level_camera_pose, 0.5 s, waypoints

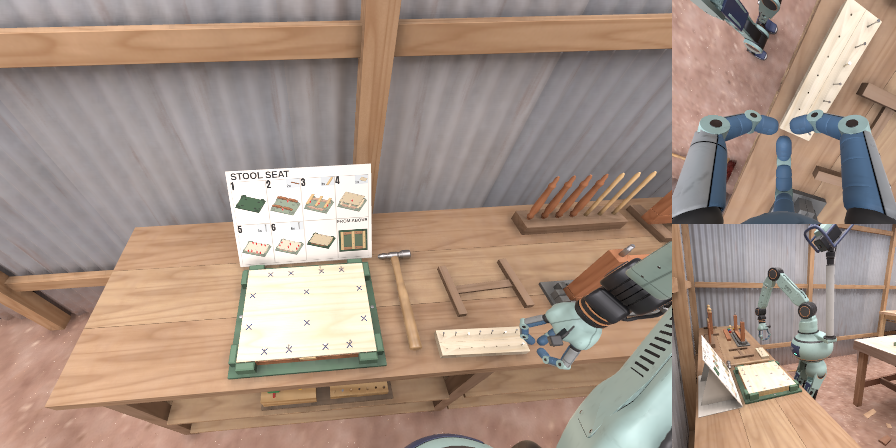R 460 689 241, -24 97 -6, -1 6 100, 16, tips 0 -16 132, 14 8 133, -14 8 132. Base. Head -5 48. Camera 1564, 0 74 67, 100 0 0
R615672310476597494499506600016t500500500i500500500m500500500 B500500500 E500500

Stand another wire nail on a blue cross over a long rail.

R619681317500600500496500600015
